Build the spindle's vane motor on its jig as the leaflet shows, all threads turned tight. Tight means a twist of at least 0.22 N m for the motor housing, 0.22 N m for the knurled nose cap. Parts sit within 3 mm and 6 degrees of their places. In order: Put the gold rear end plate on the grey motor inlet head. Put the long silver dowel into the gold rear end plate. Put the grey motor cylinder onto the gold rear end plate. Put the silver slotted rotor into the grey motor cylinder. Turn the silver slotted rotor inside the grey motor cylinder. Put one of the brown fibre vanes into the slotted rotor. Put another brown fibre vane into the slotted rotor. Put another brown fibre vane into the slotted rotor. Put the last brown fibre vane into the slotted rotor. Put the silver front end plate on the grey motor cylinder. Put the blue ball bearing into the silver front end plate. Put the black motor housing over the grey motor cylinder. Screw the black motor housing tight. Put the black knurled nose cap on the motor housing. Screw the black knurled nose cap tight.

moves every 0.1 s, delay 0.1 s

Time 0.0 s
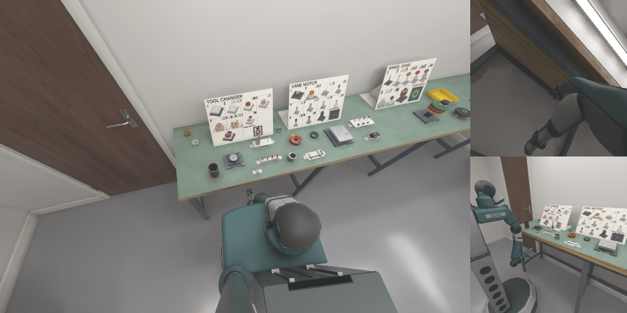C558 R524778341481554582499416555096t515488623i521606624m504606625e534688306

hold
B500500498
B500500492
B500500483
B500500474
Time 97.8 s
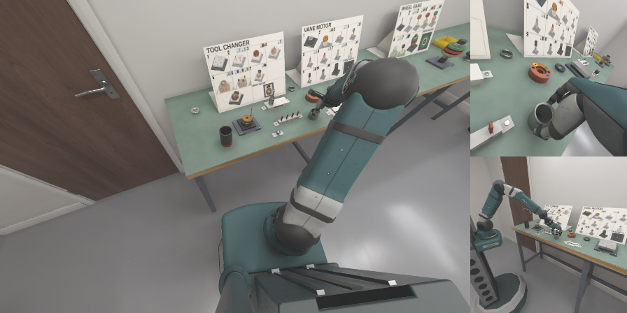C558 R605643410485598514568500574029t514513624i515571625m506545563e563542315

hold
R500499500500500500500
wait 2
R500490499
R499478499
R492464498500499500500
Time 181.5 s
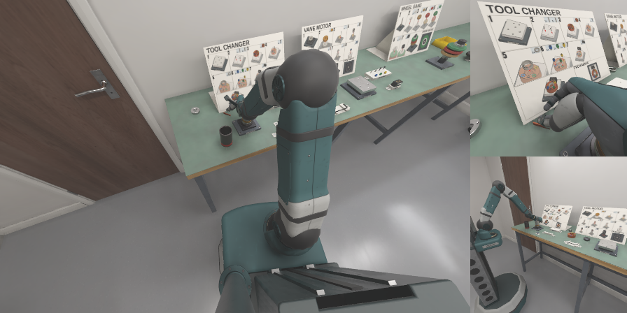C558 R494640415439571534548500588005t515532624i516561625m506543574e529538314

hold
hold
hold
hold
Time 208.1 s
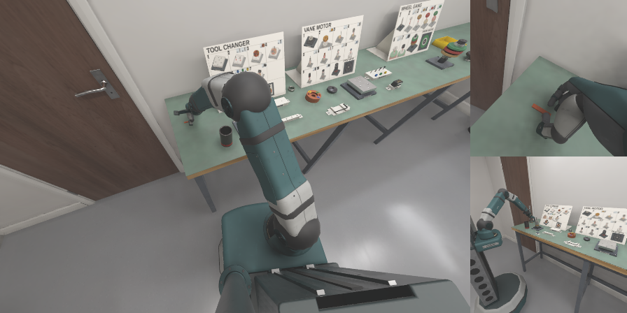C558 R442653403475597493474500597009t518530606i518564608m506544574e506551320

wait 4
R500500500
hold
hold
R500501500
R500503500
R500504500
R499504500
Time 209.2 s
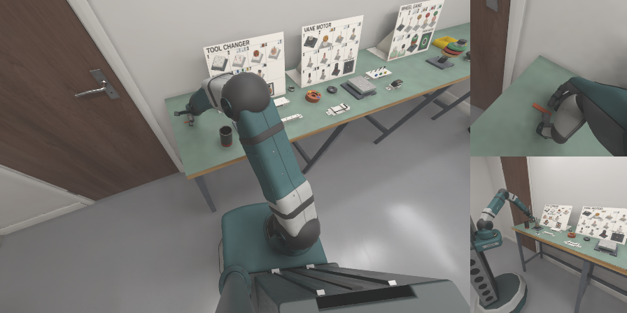C558 R442653403475597493474500597009t518530606i518564608m506544574e505552321

hold
R500501500
hold
R500501500500500500500
hold
Ri499500500
Rt500499501
Ri499501500
R500502500
hold
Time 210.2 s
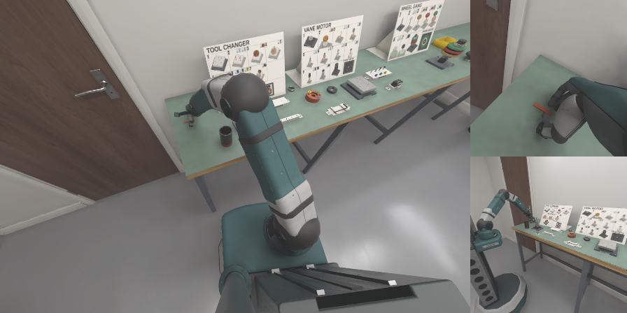C558 R441654404475597493474500597009t518530606i517565608m506544574e505552321

Rt499499501
hold
Ri499500501
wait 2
Rt500504500i501495500
Rt500505500
Ri501495500
R500502500i500495500
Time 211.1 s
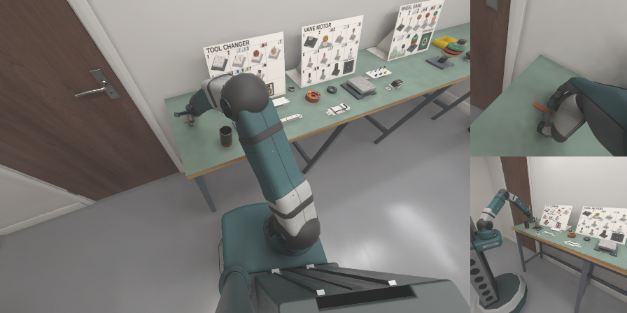C558 R441654404475597493474500597004t518533606i518561608m506544574e505552321

Ri500495500
Rt500497500i501495500
Ri501495500
Ri501495500
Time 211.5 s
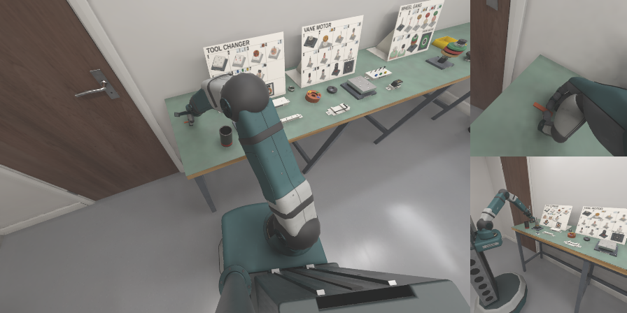C558 R441654404475597493474500597001t518533606i519554608m506544574e505552321

Rt500501500i500500499m500500499
Rt500505499i500499498m500500497
Ri500499499
Rm500500497
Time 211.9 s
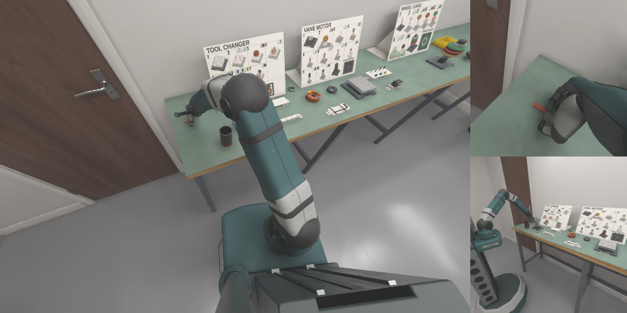C558 R441654404475597493474500597000t518534606i519554607m506544572e505552321

Rt500502499m500500497
Rm500500497
Rm500500497
R500502500500502502500
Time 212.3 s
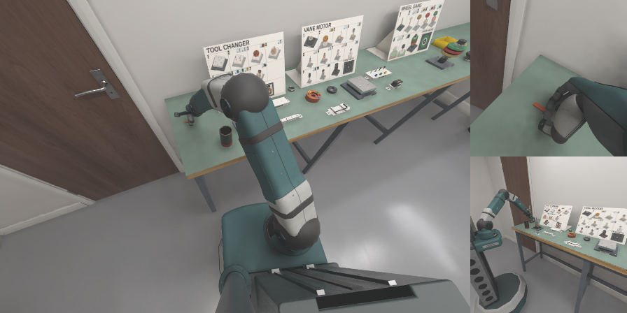C558 R441654404475597493474500597000t518535606i519554608m506544568e505552321

R499502498499506506500m500500497
R499502497498510509500
R498502496498511510500
R498502496498510511500m500501498
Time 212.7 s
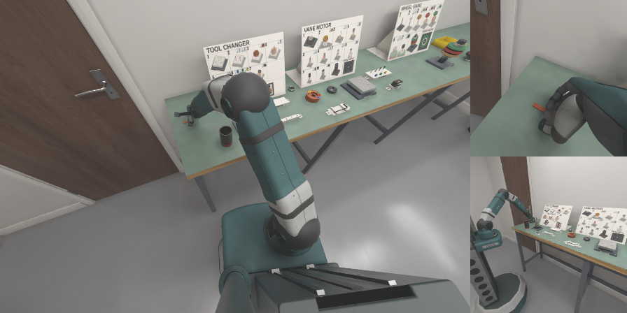C558 R441654403464593495486500599000t518535606i519554608m506544566e506551320

R498502496498510511500
R498502496499510512500
R498502496499509512500
R498502496500509512500
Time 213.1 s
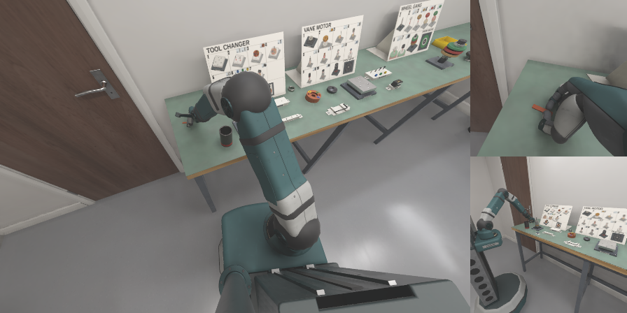C558 R439654401450587499498500600000t518535606i519554608m506545564e506550320

R498502496500508512500
R498502496500508513500
R498502496501508514500
R497502496501507514500
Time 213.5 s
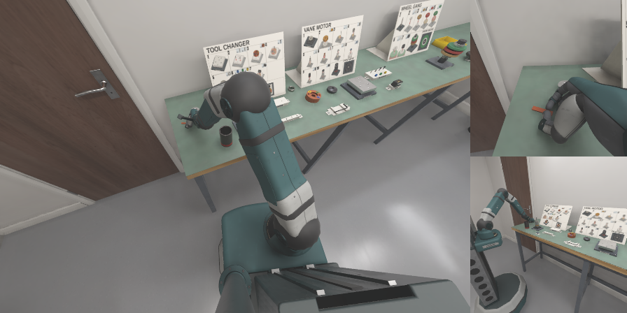C558 R438654400434575508511500599000t518535606i519554608m506545564e505551319

R497502495502506514500
R498502496502504511500
hold
Rt499503499i500495497
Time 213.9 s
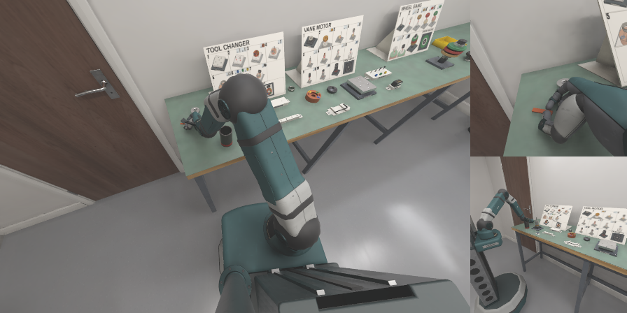C558 R437653399425565514517499599000t518535606i519554608m506545564e504552320

hold
hold
hold
hold
hold
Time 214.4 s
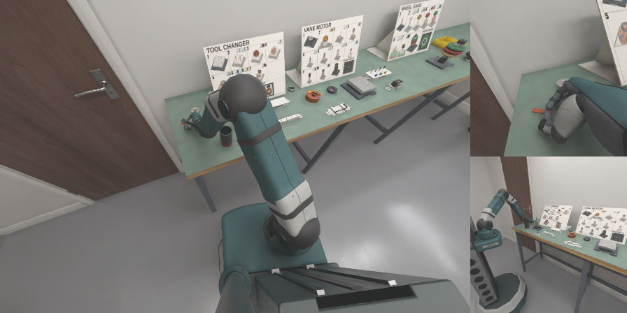C558 R437653399425564514517499599000t518535606i519554608m506545564e504552320

hold
hold
R499499500
R499496500
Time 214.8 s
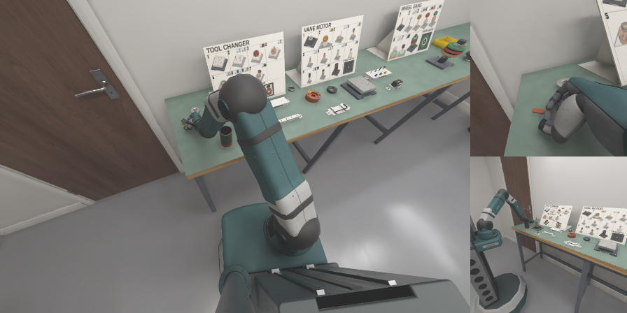C558 R437653399425564514517499599000t518535606i519554608m506545564e504552320

R500493500
R500492500t500502499i501496498m500500501
R500492500i501497499m500499502
R500493500m500499503
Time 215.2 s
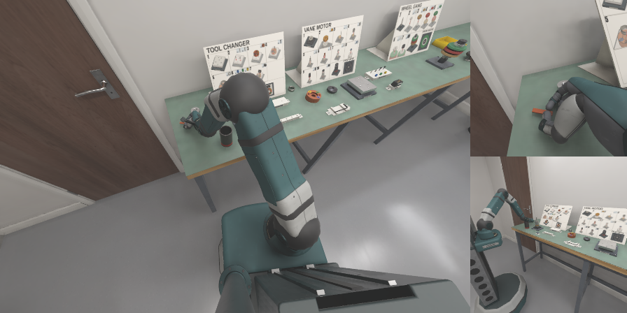C558 R437651399425564514517500598000t517535606i519554608m506545564e505550319

hold
Rm500500502
hold
hold
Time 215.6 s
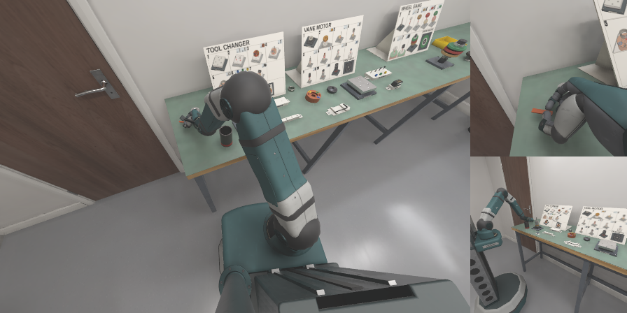C558 R437649399425564514517500598000t517535606i519554608m506544568e505549318

hold
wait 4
R500492500
R501484500
R504473500499501500500
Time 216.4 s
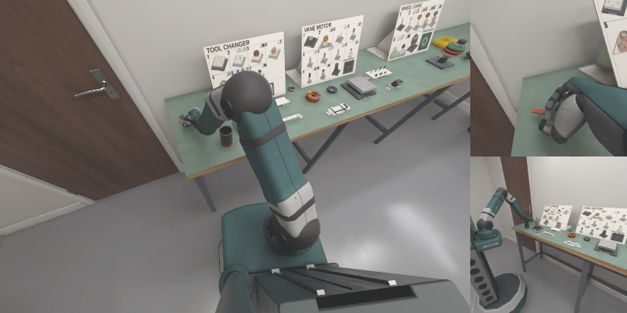C558 R437646399425564514517499598000t517535606i519554608m506544568e506548317

R509467500499501499500
R520463500499502497500
R530465501499503496500
R537469502499503495500
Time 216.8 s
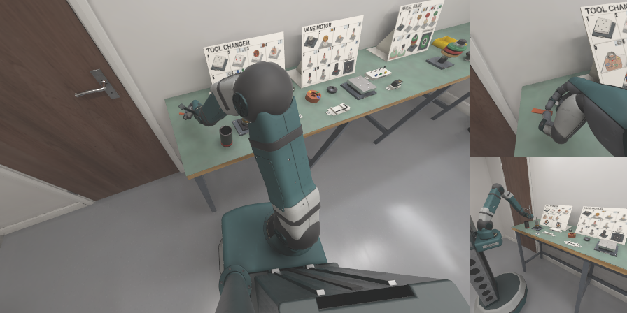C558 R443634399426566514520500598000t517535606i519554608m506544568e512542311

R541474502499504494500
R544478501499504494500
R546481502499505494500i500496498
R547484502498505494500t500503499m500500499
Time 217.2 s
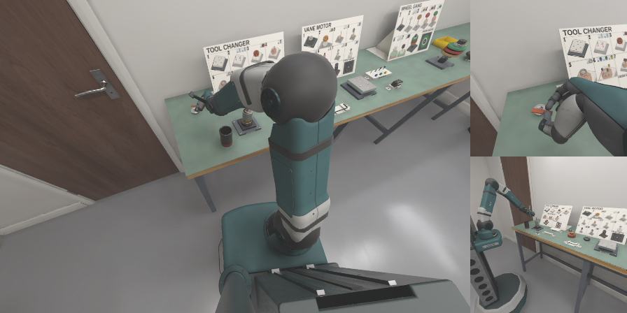C558 R460623399433572518525500597000t517535606i519554608m506544568e522534302

R548486503498505493500i500495497m500500498
R549488503498505493500m500501498
R549490503498505493500i501496497m500501498
R549491502497505493500t501504498
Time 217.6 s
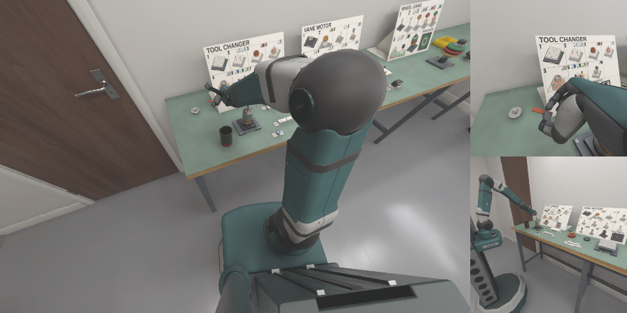C558 R480618400441578520532500595000t517534607i519553608m506544566e530530294

R550492503497505493500
R551493503497505493500
R551495503497505493500
R551496503497505493500
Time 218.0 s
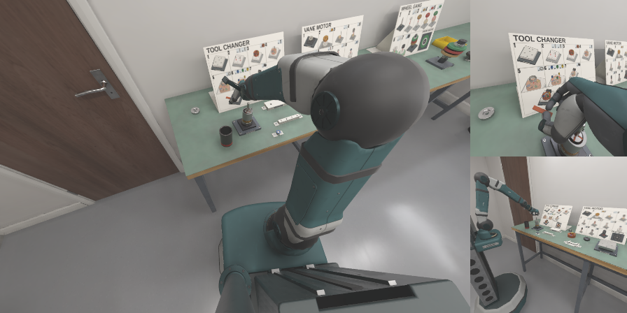C558 R500615401450584521539500592000t518534607i519553607m506545565e535528289

R551497503497505493500
R552498503497505493500
R552498503497504493500t500505497i500497499
R552500504497504493500
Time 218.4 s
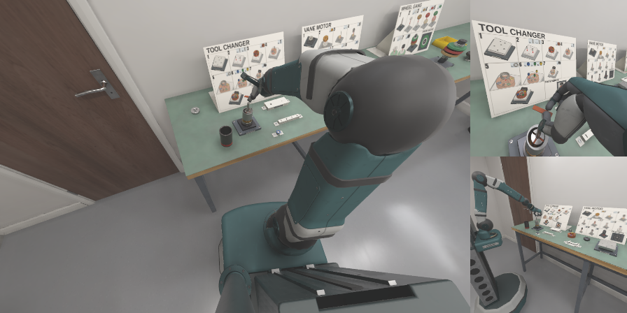C558 R523614401460590520546500589000t518534607i519553607m506545565e539527286

R551502504497504493500
R551504503497504494500
R552504503497504494500
R552506503497503494500
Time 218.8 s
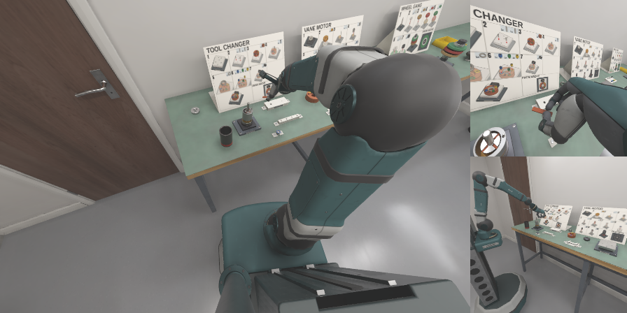C558 R544615403469593518551500586000t517534607i519553608m506545565e541527288

R551509503496503494500
R550512503496502494500
R549516503497502494500
R546522503498502495500
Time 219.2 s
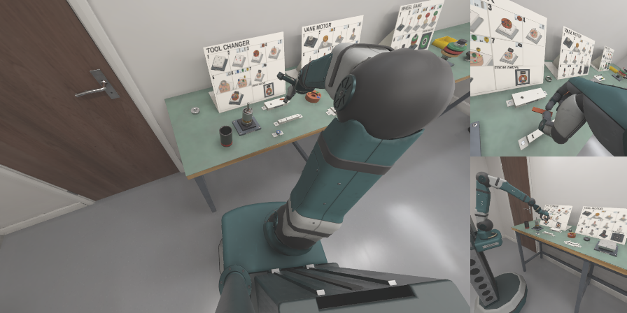C558 R561619404477596514553501585000t517534607i519554608m506545565e544529292

R540527502498502495500
R528526501498501497500
R516520500
R507511499500500499500t501504498i501497499
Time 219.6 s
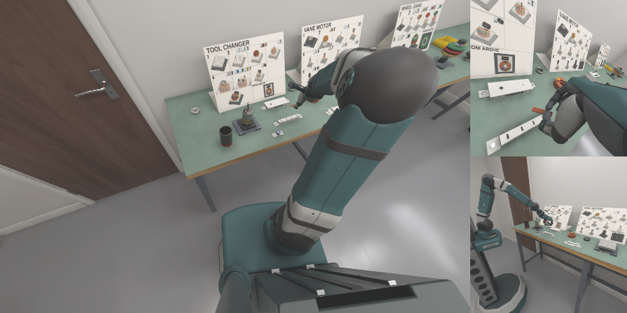C558 R575630404482598511555501584000t517534607i519554608m506545565e549532300

R503504499t500503498i500498499m500500501
Rm500499502
R500500500
Rm500500502
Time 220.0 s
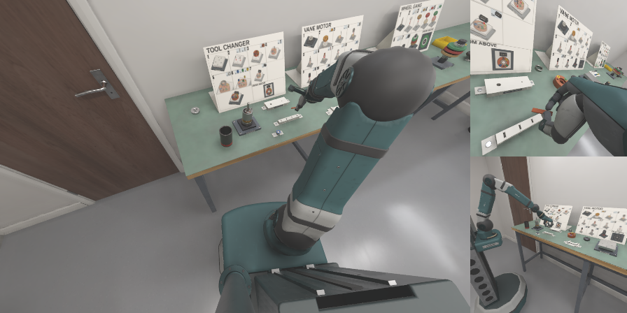C558 R576631404483598511555500584000t517535606i519554609m506544566e550532302

hold
hold
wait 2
R503501502501494494500
R505501504502487488500
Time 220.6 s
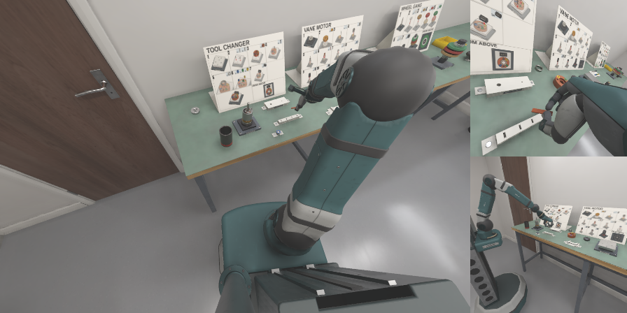C558 R576631404483598511554500584000t517535606i519554609m506544567e550532302

R505502504502485485500
R504502504502485485500
R504502504502485485500
R504502504502485484500
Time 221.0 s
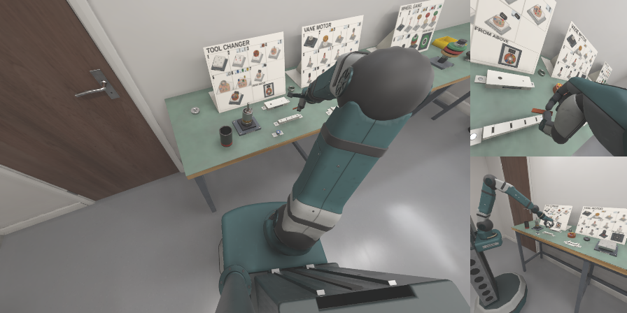C558 R579632406502599512533488594000t517535606i519554609m506544567e550533303

R504502503502486484500
R503503503502486484500
R503503503502486484500
R502503502502487483500
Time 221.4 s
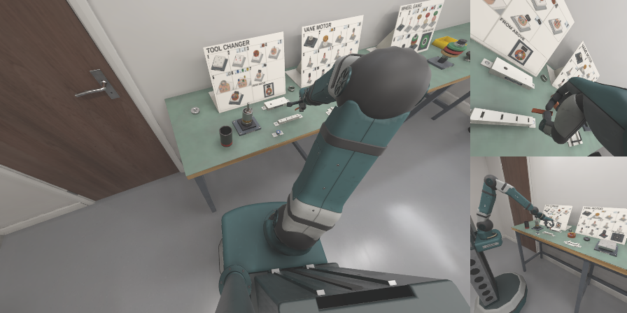C558 R581633408521596517509480598000t517535606i519554609m506544567e550533304

R502503502502487483500
R502504502502487483500
R502505502501488482500
R502506501501489483500
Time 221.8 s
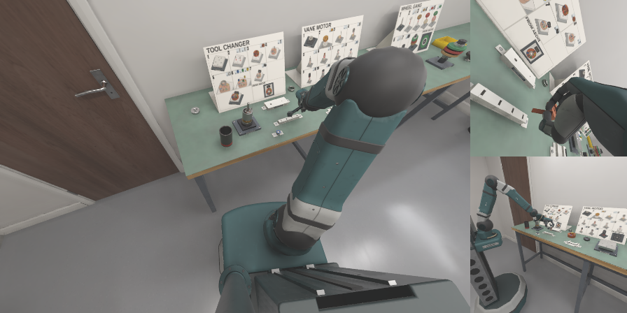C558 R583634409541588525486479597000t517535606i519554609m506544567e551534305

R501509501501491486500
R500512501501494490500
R500513500501497495500
R500512500500499498500
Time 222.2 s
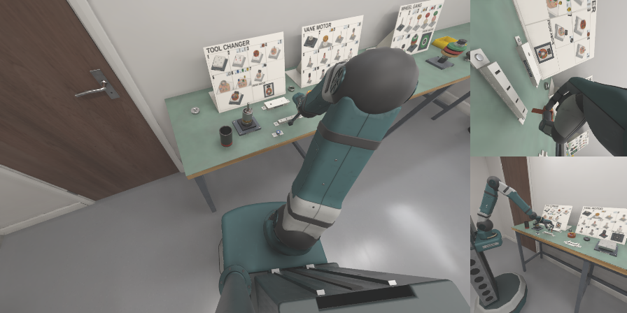C558 R584638410552579532471482594000t517535606i519554609m506544567e551536309

R500507500
hold
hold
hold
Rt501502499
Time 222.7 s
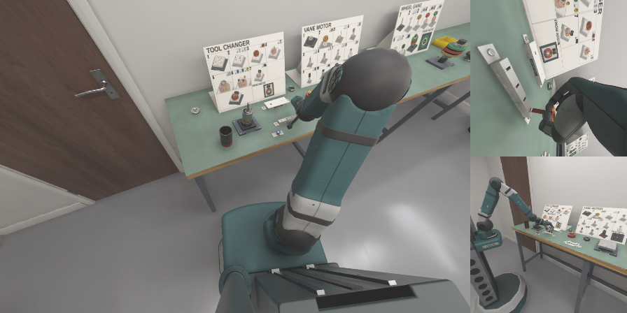C558 R584640410553579532470482594000t517535606i519554609m506544567e552536310

Ri501497497
hold
hold
hold
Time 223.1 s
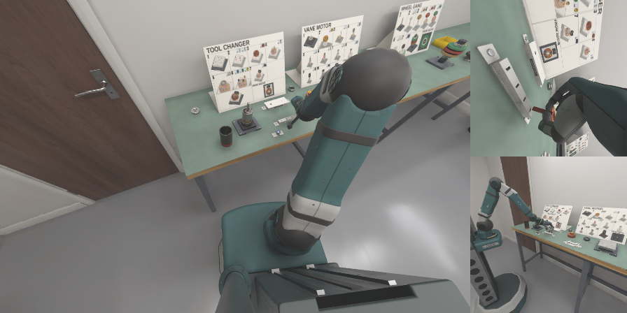C558 R584640410553579532470482594000t518534606i519554608m506544568e552536310

R500501499
R499502499
hold
hold
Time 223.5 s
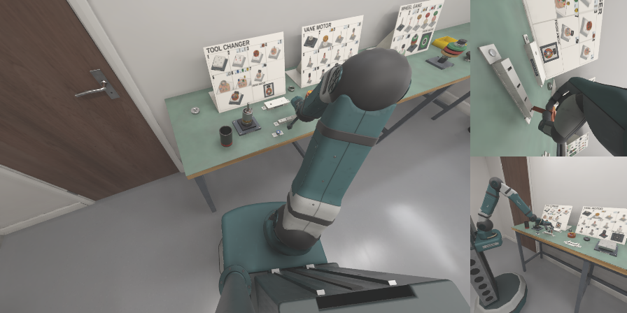C558 R584641409553579532470482594000t518534606i519554607m506544568e552536310

R500501500
R500502500
R500502500
R500502500
R500503500
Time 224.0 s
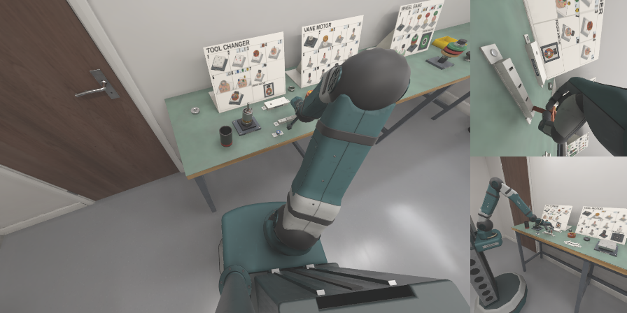C558 R584641409553579532470482594000t518534606i519554607m506544568e552537311

hold
R500502500
hold
hold
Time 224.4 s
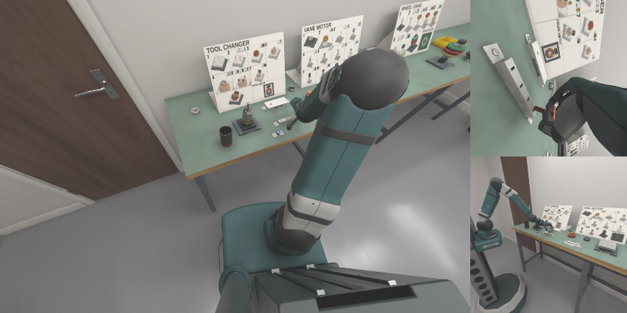C558 R584642409553579532470482594000t518534606i519554607m506544568e552537311

hold
Rt500502499i500497500
hold
hold
